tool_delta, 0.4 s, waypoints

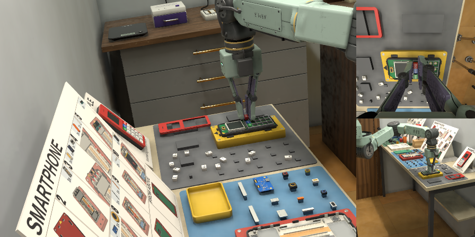R 95 441 1022, 0 100 0, 99 0 11, 9. Base. Camera 1259, -6 39 92, 99 14 0

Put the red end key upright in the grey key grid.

R500500503500500499499 B500500500
